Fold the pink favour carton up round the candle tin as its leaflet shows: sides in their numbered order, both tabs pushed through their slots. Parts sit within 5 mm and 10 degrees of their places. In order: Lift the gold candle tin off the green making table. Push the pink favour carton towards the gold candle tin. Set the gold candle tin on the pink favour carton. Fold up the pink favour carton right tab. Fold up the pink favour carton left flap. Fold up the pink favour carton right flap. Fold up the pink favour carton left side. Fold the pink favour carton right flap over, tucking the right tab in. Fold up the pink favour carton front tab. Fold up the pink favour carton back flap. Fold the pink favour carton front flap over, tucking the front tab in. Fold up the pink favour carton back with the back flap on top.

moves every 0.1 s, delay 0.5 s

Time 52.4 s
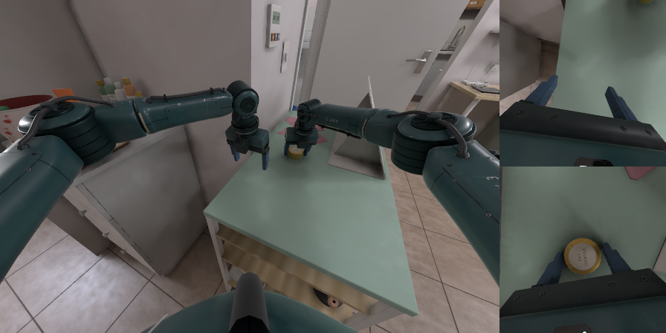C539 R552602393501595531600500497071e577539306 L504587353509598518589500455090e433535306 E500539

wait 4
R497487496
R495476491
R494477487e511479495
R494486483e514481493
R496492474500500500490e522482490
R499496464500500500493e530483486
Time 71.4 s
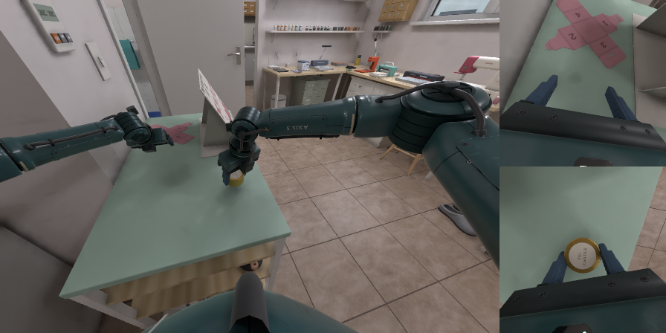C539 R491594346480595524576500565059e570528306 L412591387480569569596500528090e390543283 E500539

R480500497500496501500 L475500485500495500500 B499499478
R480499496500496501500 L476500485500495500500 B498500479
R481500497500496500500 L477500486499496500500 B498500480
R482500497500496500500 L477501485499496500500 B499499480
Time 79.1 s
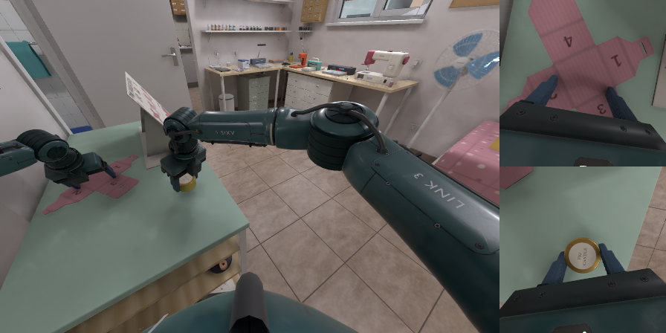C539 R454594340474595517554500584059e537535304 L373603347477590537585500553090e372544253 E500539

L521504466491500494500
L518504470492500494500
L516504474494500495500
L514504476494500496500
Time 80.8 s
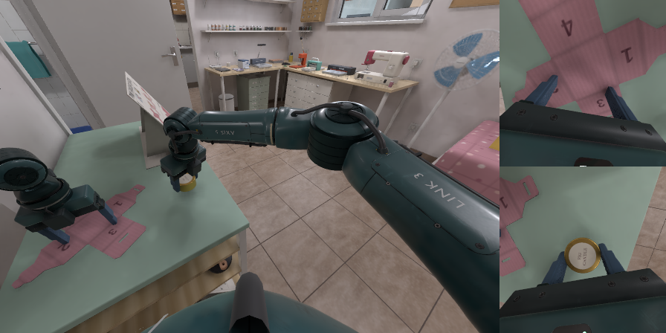C539 R454594340474595517554500584059e537535304 L400604304496600505585500553090e369545234 E500539

L500499500
hold
hold
hold
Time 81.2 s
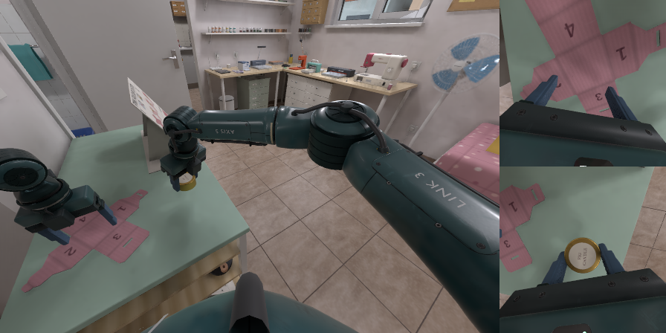C539 R454593340474595517554500584059e537534304 L400605304497600505585500553090e369545234 E500539

hold
R502500501 L502500501 B500500501
R504500502500501500500 L503500503 B500501503
R506500502 L505500505500501500500 B499501505
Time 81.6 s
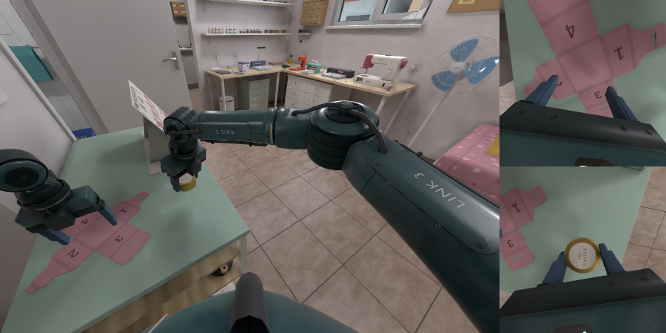C539 R454593340474595517554500584059e537534304 L400605304497600505585500553090e369545234 E500539

R507500503500501500500 L506500506 B499502507
R510500503500502500500 L507500507500502500500 B499502509
R512500505500502500500 L509500509 B499503511
R514500506500502500500 L511500510500503500500 B499503513
R516500506500503500500 L513500511500503500500e502498517 B498503514
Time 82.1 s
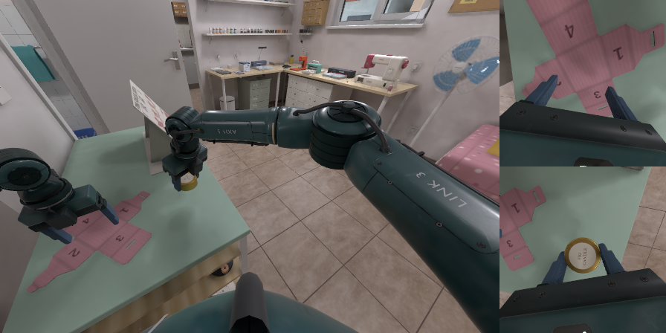C539 R455593341475595517555500583059e538534304 L401605305497600505585500553090e369545235 E500539

R518500506500504500500 L514500512500503500500e503497519 B498504515
R519499506500504500500 L515500513500504500500e504498520 B498504517
R520500506500503500500 L516500514500504499500e505499521 B498504519
R522500507500503499500 L519500515500504499500 B498505520
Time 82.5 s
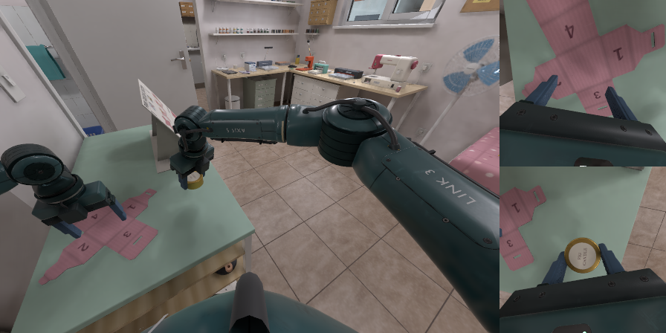C539 R460593342475595517557500582059e543534305 L405605308497600505586500550090e369545241 E500539

R524500507500504499500 L520500515500504500500 B497505521
R525500507499505500500 L520500515500504500500 B497505522
R526499507500505500500 L521499515500504500500 B497505522
R526500507500504500500 L522500515500505500500 B498505522
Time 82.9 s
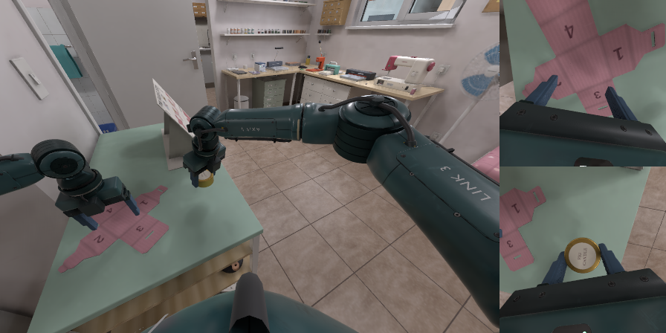C539 R468594345476595519562500579059e550533306 L411606314497600504589500545090e371545249 E500539

R526500506500504500500 L522500515501505500500 B498506523
R527500505500505500500 L523500515501504500500 B497506524
R527500504500505500500 L523500515500504500500 B497505523
R528500504500505500500 L524500514500505500500 B497505523
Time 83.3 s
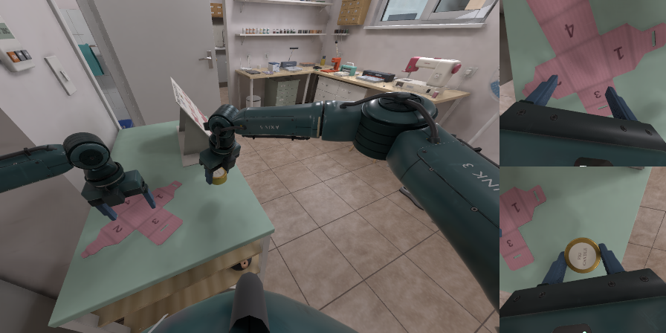C539 R479594348477595520567500574059e559532307 L420606321498600504592500540090e375545260 E500539

R527500505500504500500e512499499 L524500513500505500500e515487522 B497506523
R526500504500504499500e519497495 L523500512500504500500 B498506523
R526499502500504500500e521499495 L522498512501504500500 B498505522
R525499502500505500500 L522500511500504500500 B497504521
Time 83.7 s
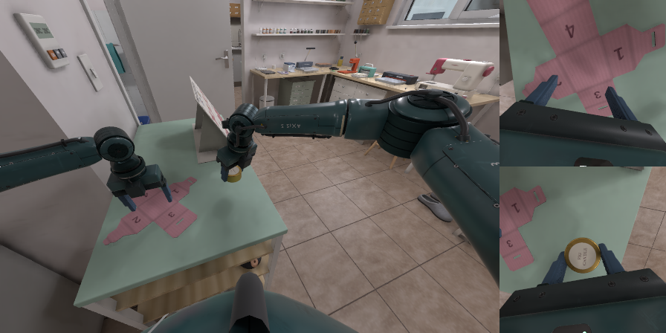C539 R491594351479595522572500569059e569531306 L430606327498600505594500533090e380545270 E500539

R523500502499504500500 L521500510500504500500 B497505520
R522499501500504500500 L520500510500504500500 B498505519
R520500501500504500500 L518500509500504500500 B498504517
R519500501500503500500 L518500507500503500500 B498503516
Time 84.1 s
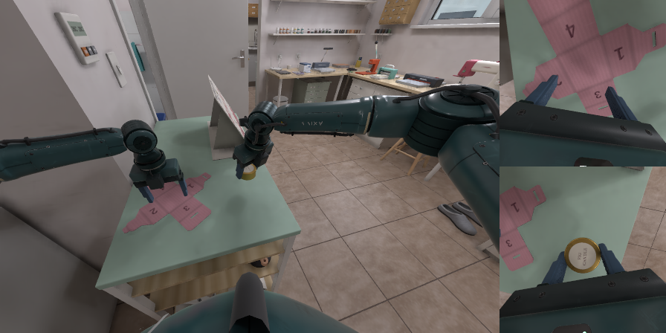C539 R503593353481595524576499565059e578529304 L441605333498600505596500526090e387541280 E500539

R518500500500502500500 L516500506500503500500 B498503515
R515500500500502500500 L513500506500503499500 B499503513
R513500500500503500500 L512500505 B499503511
R511500500 L511500504501502500500 B499503509
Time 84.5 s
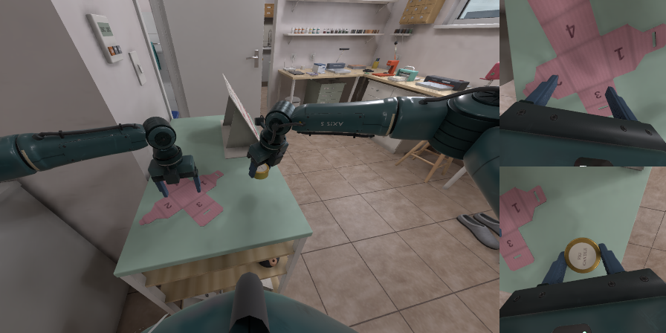C539 R512593353482595524580500560059e586529302 L449605338499600505598500521090e393541287 E500539

R509500500500501500500 L509500503 B499502508
R506499500500501500500 L506500502500501500500 B499501506
R504499500 L503500502 B500501504
R503500500 L502499501
